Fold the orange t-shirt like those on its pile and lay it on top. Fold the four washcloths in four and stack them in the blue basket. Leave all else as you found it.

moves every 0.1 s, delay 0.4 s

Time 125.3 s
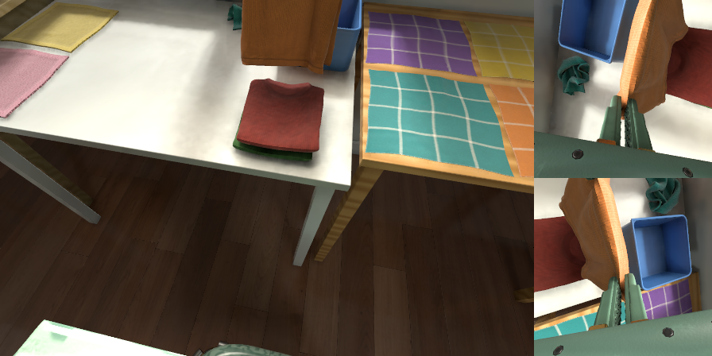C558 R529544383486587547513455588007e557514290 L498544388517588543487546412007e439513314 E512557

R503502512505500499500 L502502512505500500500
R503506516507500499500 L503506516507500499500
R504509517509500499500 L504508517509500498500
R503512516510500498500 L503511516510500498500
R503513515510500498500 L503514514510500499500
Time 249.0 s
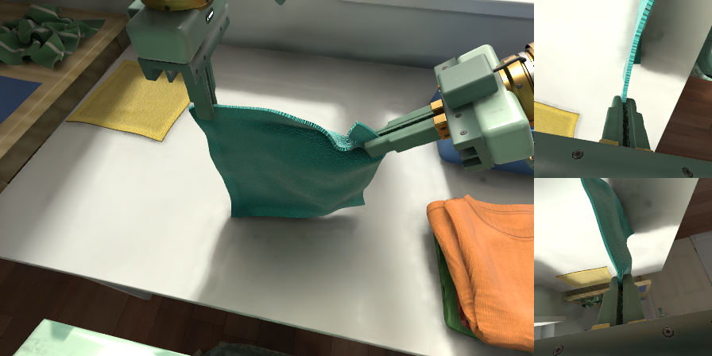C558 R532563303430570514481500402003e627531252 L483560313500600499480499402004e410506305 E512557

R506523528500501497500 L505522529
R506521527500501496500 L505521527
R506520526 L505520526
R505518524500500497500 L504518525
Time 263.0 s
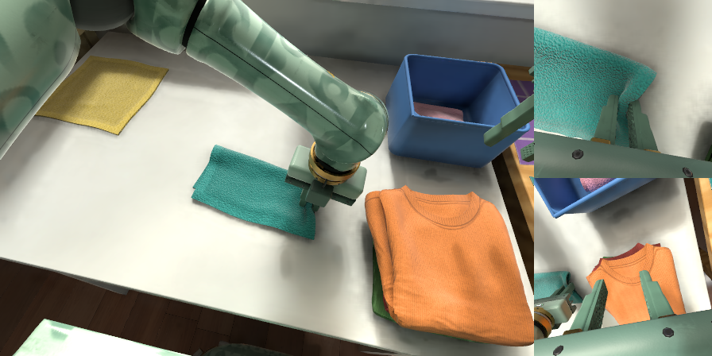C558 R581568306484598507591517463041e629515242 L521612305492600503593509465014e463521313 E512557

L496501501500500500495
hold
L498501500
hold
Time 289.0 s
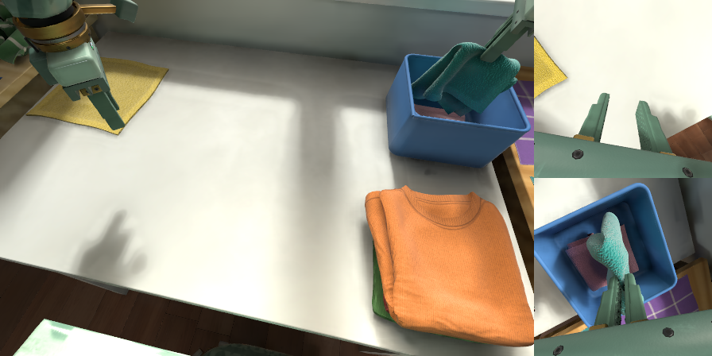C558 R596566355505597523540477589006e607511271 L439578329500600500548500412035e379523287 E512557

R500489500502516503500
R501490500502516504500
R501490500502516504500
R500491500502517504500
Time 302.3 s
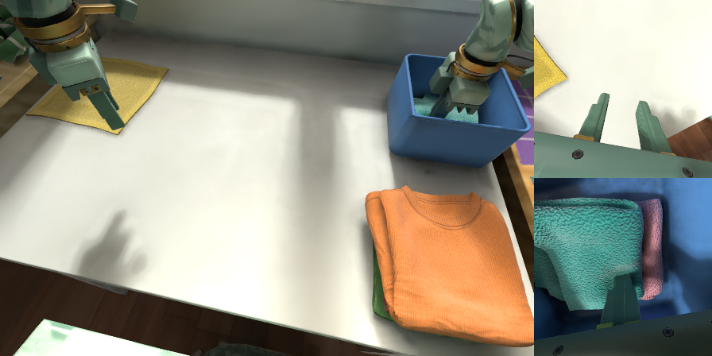C558 R589603350500600502480502402000e602533280 L439578329500600500548500412035e379523287 E512557

R503498505502500500500
R503489503503500499500
R502477501504500499510
R503467500504500499508
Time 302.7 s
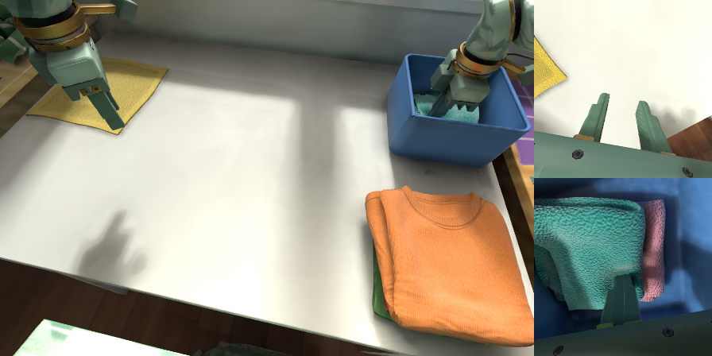C558 R591603354501600506480506402000e601534281 L439578329500600500548500412035e379523287 E512557

R503461499504500499506
R506457497504500499500
R509457495504500499515
R512458493504500500500
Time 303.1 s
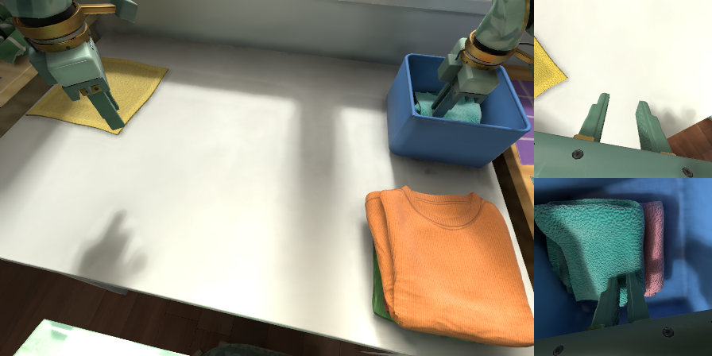C558 R592597355502599510480510402010e602531280 L438578329500600500548500412035e379523286 E512557

R513461492504500500505
R512467493503500499500
R510473494502500499500
R507484496
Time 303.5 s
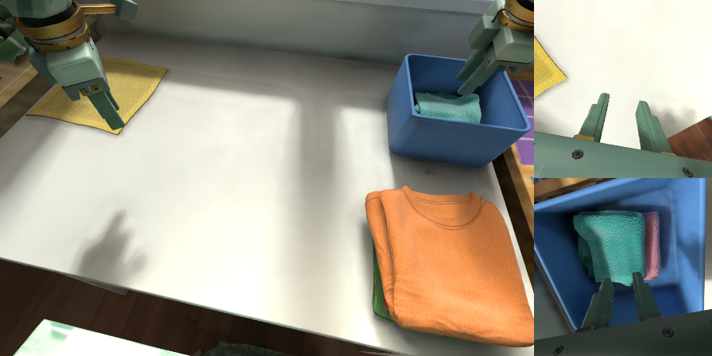C558 R595579354504599516481517403025e607522275 L438578329500600500548500412035e379523286 E512557

hold
hold
hold
R498499499500497500500 L502500500500501500500
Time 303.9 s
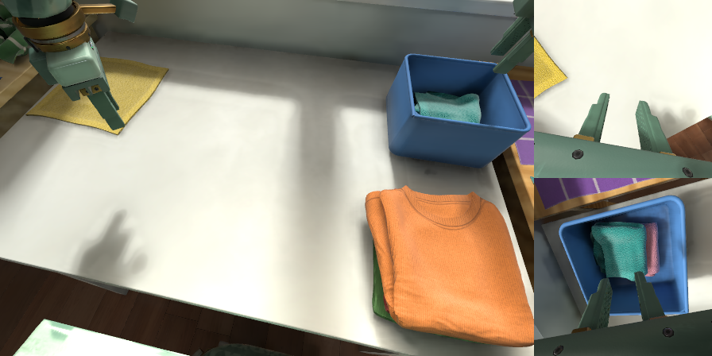C558 R600566351504598521481521404030e611515269 L439578329500600500548500412035e379523286 E512557

R496499499500493499500 L504500501500502500500e503495503
R494499499499491499500 L505501502500502500500
R493500498499491499500 L505501502500502500500
R493500498499490498500 L505501502500502500500
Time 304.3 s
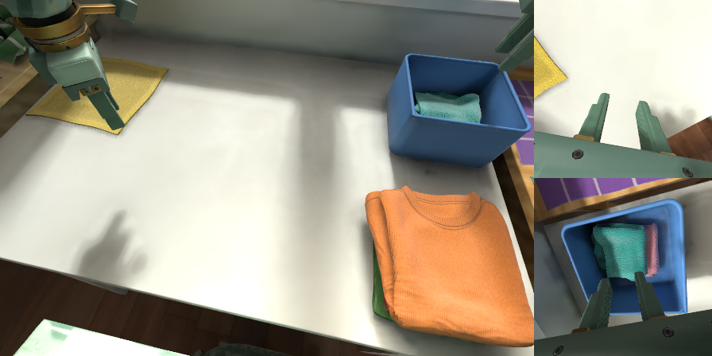C558 R600565351504598520481521404030e611514269 L439578329500600500548500412035e379523286 E512557

R493500498499489498500 L506501502501502500500
R493499498499488499500 L506501502501503500500
R492499499499488499500 L506502502500503500500
R491500499499488498500 L507502502500503500500
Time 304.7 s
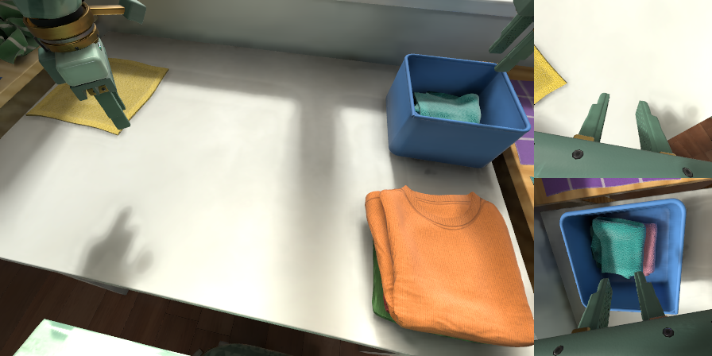C558 R597566350503598520494520402030e611514269 L441579330500600499545500411035e381522288 E512557

R491500498499487498503 L507502502500503500500
R491500497499486498500 L507501503500503500500
R491500497499486498500 L508501503500503500500
R490500498499485498500 L508502503500503500500
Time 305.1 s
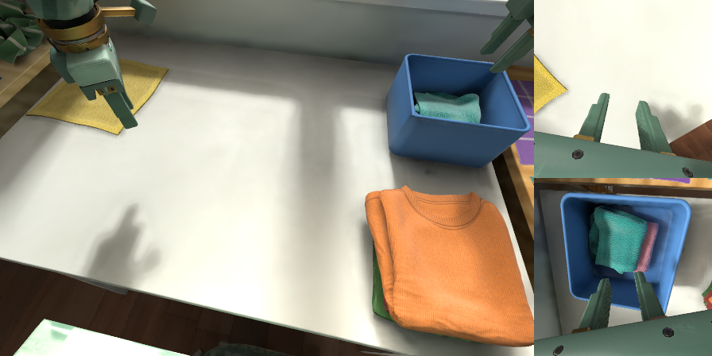C558 R594566350502598519512518402030e610514269 L443580331500600500541500409035e382522290 E512557

R489500498498485498500 L508502503500503499500
R488500498498484498500 L509502503500504499500
R488500497499484498500 L509502503500504500500
R488500497499484498500 L509502503501504500500
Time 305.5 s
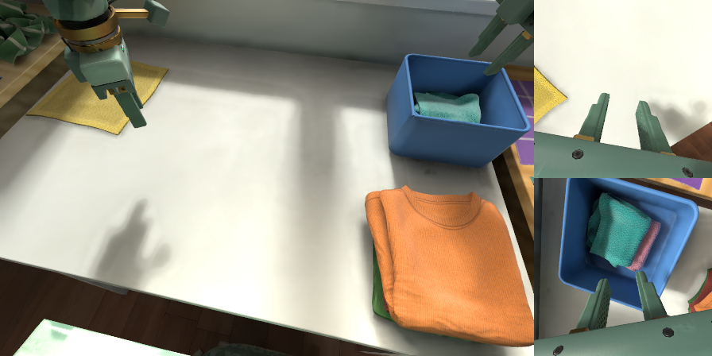C558 R590566349502598518532516407033e609513270 L447581332500600500537500407035e385522293 E512557

R488500497499483498500 L509502503501503500500
R487500497498483498500e494494502 L508502504500503500500
R487501497498483497503 L509502504500504500500
R486501497498482497500 L510502503500504500500
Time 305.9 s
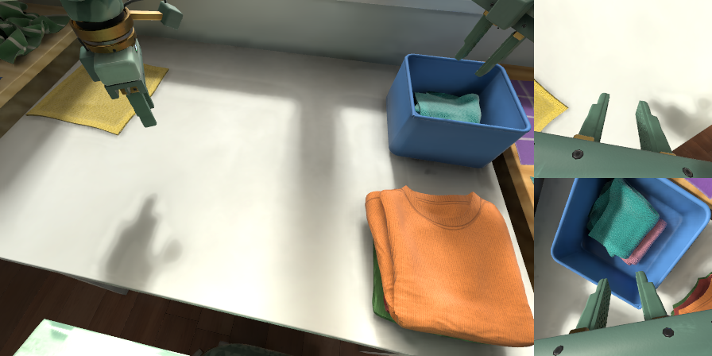C558 R585566348501599516554513417033e608513271 L450582334500600500532500405035e388522296 E512557

R486500497498482498500 L510502503500504500500
R486501496499482498500 L510502504500504500500
R486501496499482498500 L509503504500504500500
R486501497498482498500 L510503503500504500500
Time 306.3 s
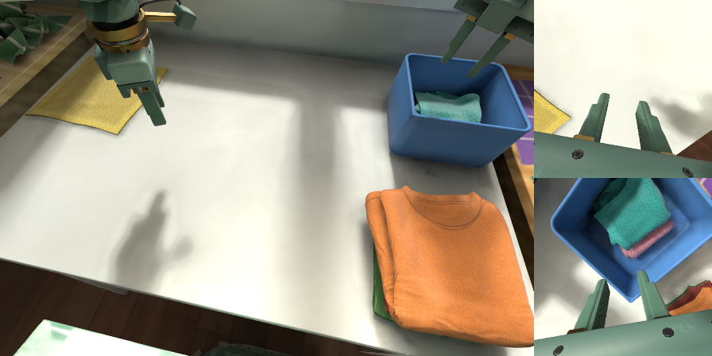C558 R580567347502599514574508433036e605510272 L454583335500600500527500404035e391522298 E512557

R485501497498482497500 L510502504501504499500
R484502496499482498500 L510502504501504499500
R484501496499481499500 L509503504500505500500
R484502496498481499500 L510503504500504500500
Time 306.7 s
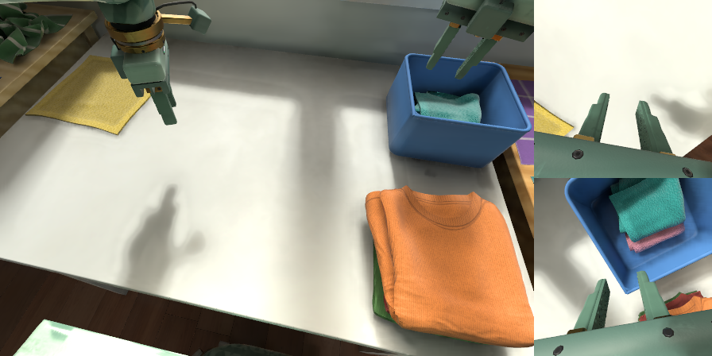C558 R574567346501599512589504455036e603510274 L459584337500600499521500402035e395522302 E512557

R483503495498482499500 L510502504500504500500
R482504494499482499500 L510502503500504500500
R481504494499481500500 L510502503500504500500
R481504494498481500500 L510503504501504500500
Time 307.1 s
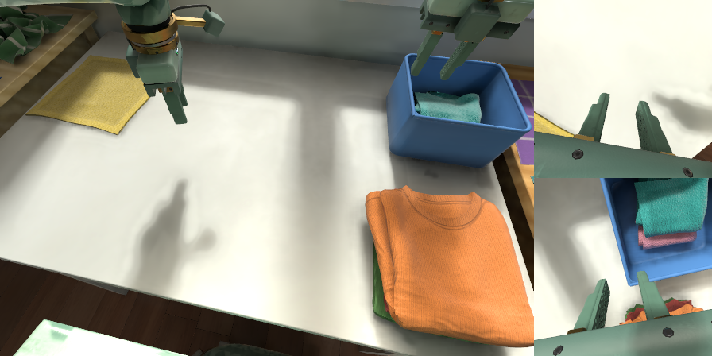C558 R567568345501599510598500481036e600509275 L463585339500600500514500401035e398523304 E512557

R481505494498482500500 L510503504501504500500
R481506494499483499500 L509502504500504500500
R481506493499482499500 L510502503500504500500
R482506494498482500500 L509502503500504500500
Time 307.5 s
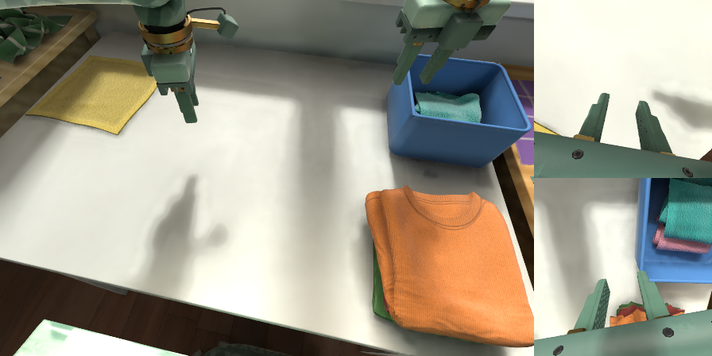C558 R559570343500600508600499509036e598509277 L467587341500600500509500400035e403524307 E512557

R482507494498482500500 L510502503500504499500
R482508495499483499500 L509502504500504499500
R482508495499483499500 L509502504501504500500
R484507495499483500500 L509502503501504500500
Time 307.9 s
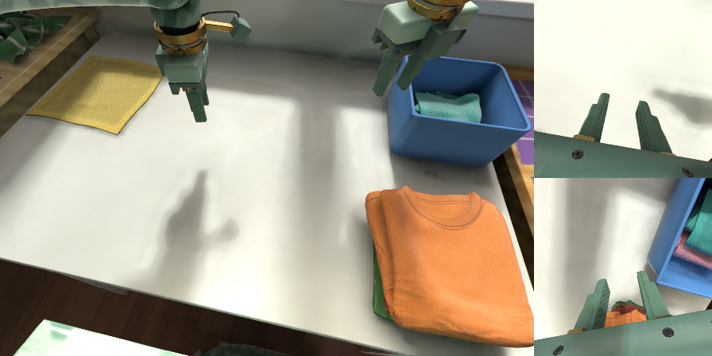C558 R551573340500600506594498535036e595510279 L471588343500600500503500400035e407525309 E512557

R485508496498484500500 L509502503500503500500
R486508496498484500500 L509502503500503500500
R487508497499485500500 L508502504500504500500
R488508498499485500500 L508502503500504500500
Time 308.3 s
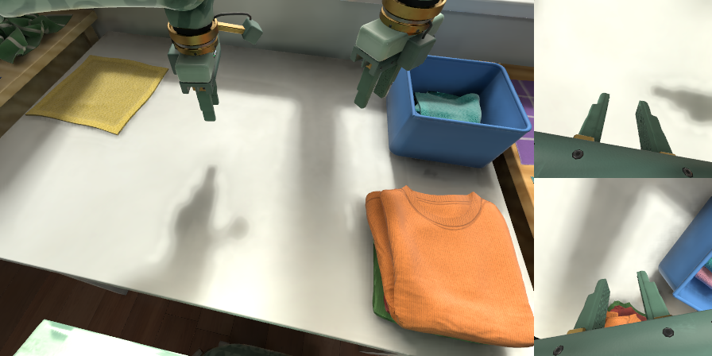C558 R544576338500600504582498558036e591511282 L476589344500600500496500400035e411526311 E512557

R489508498499485499500 L508502502500503500500
R490508499499486499500 L507502502500503500500
R491508500500487500500 L507501503500503500500
R492509500500487500500 L507501503501503500500
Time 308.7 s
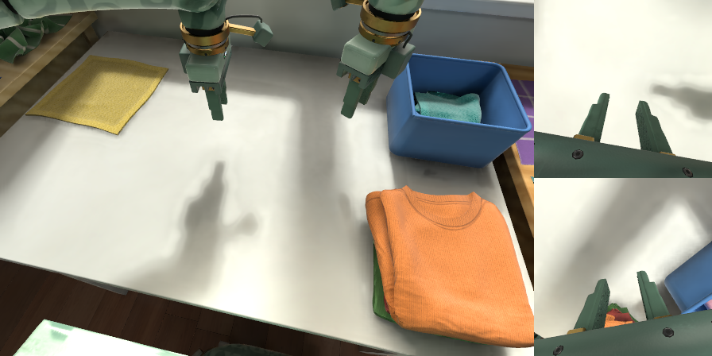C558 R538580337499600501566499575036e587513284 L479590346500600500491500400035e414527312 E512557

R493509500500487500500 L507501502501503500500
R494510500500488500500 L506502502
R495511500500489500500 L506502502500502500500
R495511501500490500500 L506501502500503500500
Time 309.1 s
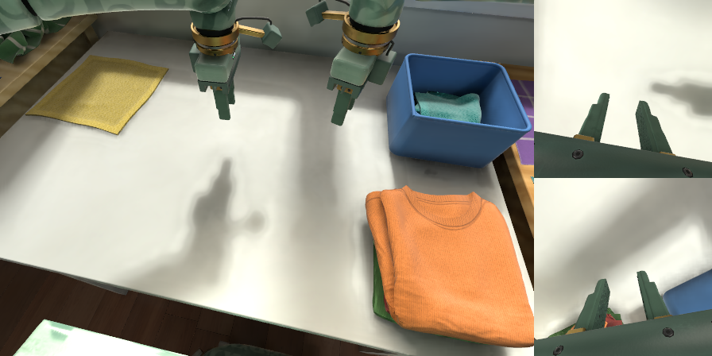C558 R534584337500600500549500587036e583515286 L482591347500600500487500401035e418528314 E512557

R495511501500490500500 L505501502
R496510500500491501500 L505501501500502499500
R497508500500492501500 L504500501500502499500
R498504500500495500500 L503499501
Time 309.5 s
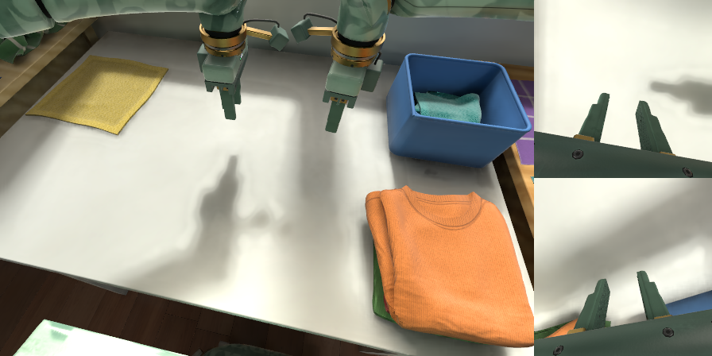C558 R531589338501600500533500594036e581517288 L485592348500600500483500401035e421529315 E512557

hold
hold
hold
B500502500
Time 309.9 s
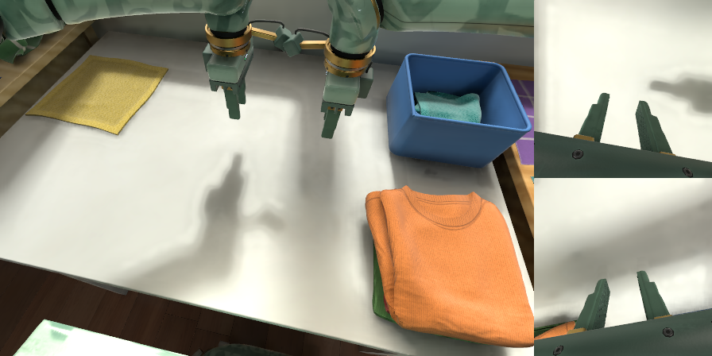C558 R530593338500600500520500598036e580520289 L487593349500600500480500402035e423530315 E512557

B500507500
B500515500
B500524500
B500532500
B500539500
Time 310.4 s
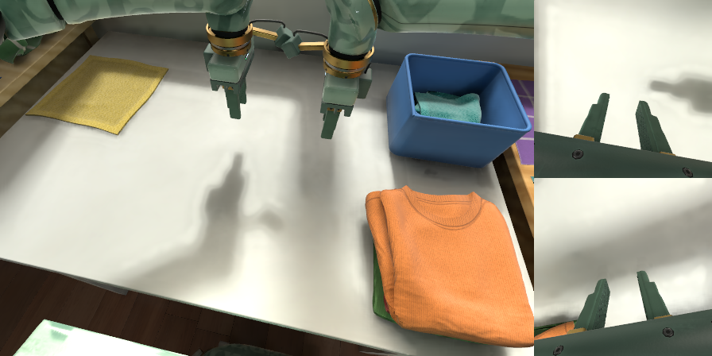C558 R529593338500600500520500598036e579520289 L487593349500600500480500402035e423530315 E512557

B500545500
B500551500
B501557500
B501561500
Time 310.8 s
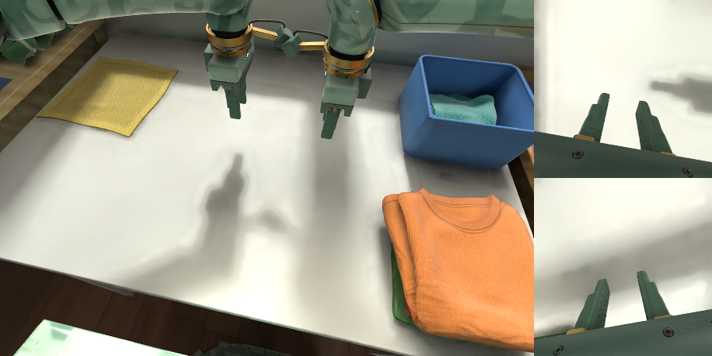C558 R529593338500600500520500598036e579520289 L487593349500600500480500402035e423530315 E512557

B500564500
B500567500
B500569500
B500569500
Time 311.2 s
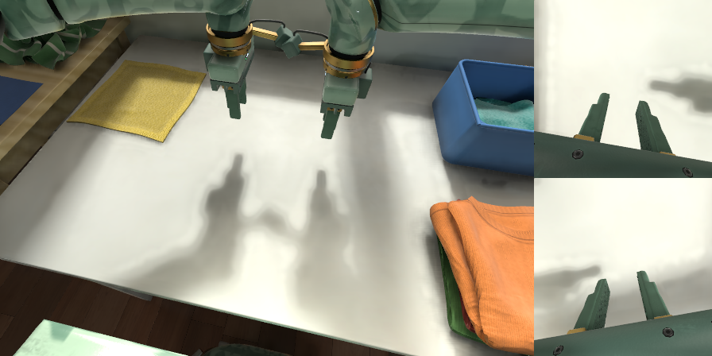C558 R529593338500600500520500598036e579520289 L487593349500600500480500402035e423530315 E512557

B500568500
B501567500
B501564500
B500560500
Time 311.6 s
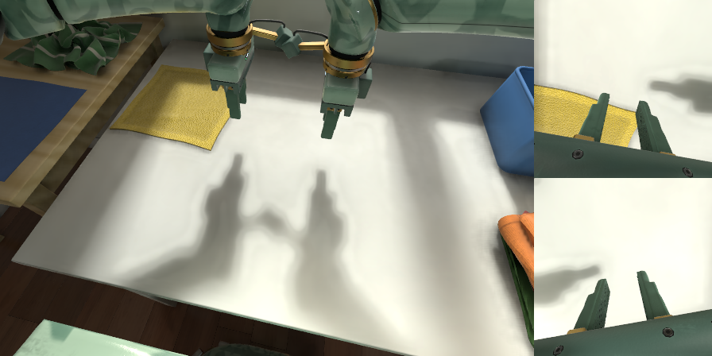C558 R530593338500600500520500598036e579520289 L487593349500600500480500402035e423530315 E512557

B500557500
B500551500
B500545500
B500538500
